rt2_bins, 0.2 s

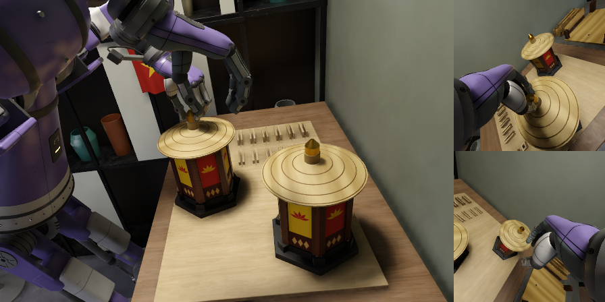R 463 -219 375, 0 0 -100, 98 18 0, 34, tips 15 22 124, 21 72 125, 4 71 125, -12 72 122. L 380 10 254, -1 1 -100, -95 32 2, 18, tips 16 -30 124, 23 -64 125, 5 -63 125, -10 -41 63. Base. Camera 510 -646 564, -8 84 -54, 99 0 -15

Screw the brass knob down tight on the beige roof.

0 128 128 128 128 128 128 163 128 128 128 128 128 128 128 128 128 128 128 128 128 128 128 129 128 53 247 128 128 128 128 128 128 128 128 128 128 128 127 128 128 128
